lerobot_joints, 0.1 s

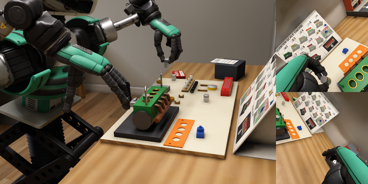R joints 122 93 -76 107 107 -83 -12, 458 -398 1028, 0 1 -100, 87 50 1, 96, tips 15 -12 123, 21 106 124, 4 106 125, -13 107 122, -28 104 102. L joints 126 44 -82 120 80 -88 67, 482 59 1012, -1 1 -100, -98 18 1, 13, tips 15 -31 124, 24 -60 125, 6 -59 125, -10 -42 56, -22 -42 51. Torso joints 142. Base. Camera 759 -907 1256, -35 87 -34, 93 36 -6
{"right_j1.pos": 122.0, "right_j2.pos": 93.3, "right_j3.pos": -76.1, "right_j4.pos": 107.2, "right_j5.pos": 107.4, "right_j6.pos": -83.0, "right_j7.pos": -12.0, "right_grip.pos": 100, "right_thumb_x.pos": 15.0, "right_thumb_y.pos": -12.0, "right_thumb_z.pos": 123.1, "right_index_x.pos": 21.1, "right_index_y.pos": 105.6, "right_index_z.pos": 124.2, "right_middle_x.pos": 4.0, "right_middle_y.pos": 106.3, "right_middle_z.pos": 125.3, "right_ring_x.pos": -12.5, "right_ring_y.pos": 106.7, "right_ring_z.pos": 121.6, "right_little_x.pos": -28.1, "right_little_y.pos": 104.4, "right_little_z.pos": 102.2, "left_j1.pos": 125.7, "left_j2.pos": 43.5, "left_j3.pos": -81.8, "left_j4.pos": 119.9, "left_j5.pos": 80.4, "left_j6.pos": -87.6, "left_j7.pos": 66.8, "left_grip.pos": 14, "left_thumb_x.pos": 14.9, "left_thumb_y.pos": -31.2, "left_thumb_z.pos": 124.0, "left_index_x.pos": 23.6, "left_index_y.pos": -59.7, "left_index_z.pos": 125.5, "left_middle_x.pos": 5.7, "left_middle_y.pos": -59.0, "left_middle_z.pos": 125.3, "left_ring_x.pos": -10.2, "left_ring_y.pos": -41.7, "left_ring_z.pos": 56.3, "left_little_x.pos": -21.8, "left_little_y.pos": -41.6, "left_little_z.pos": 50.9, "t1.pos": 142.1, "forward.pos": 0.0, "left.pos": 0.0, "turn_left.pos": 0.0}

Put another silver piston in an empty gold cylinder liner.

{"right_j1.pos": 121.9, "right_j2.pos": 93.4, "right_j3.pos": -76.1, "right_j4.pos": 107.2, "right_j5.pos": 107.4, "right_j6.pos": -82.9, "right_j7.pos": -12.1, "right_grip.pos": 100, "right_thumb_x.pos": 14.9, "right_thumb_y.pos": -12.0, "right_thumb_z.pos": 123.1, "right_index_x.pos": 21.1, "right_index_y.pos": 105.6, "right_index_z.pos": 124.2, "right_middle_x.pos": 3.9, "right_middle_y.pos": 106.3, "right_middle_z.pos": 125.3, "right_ring_x.pos": -12.6, "right_ring_y.pos": 106.7, "right_ring_z.pos": 121.6, "right_little_x.pos": -28.2, "right_little_y.pos": 104.3, "right_little_z.pos": 102.2, "left_j1.pos": 128.1, "left_j2.pos": 34.5, "left_j3.pos": -82.4, "left_j4.pos": 116.7, "left_j5.pos": 81.2, "left_j6.pos": -89.0, "left_j7.pos": 72.7, "left_grip.pos": 0, "left_thumb_x.pos": 16.2, "left_thumb_y.pos": -44.8, "left_thumb_z.pos": 120.0, "left_index_x.pos": 22.8, "left_index_y.pos": -52.9, "left_index_z.pos": 122.9, "left_middle_x.pos": 5.5, "left_middle_y.pos": -52.7, "left_middle_z.pos": 122.2, "left_ring_x.pos": -10.3, "left_ring_y.pos": -42.8, "left_ring_z.pos": 55.7, "left_little_x.pos": -21.1, "left_little_y.pos": -40.9, "left_little_z.pos": 51.2, "t1.pos": 142.3, "forward.pos": 0.0, "left.pos": 0.2, "turn_left.pos": 0.0}
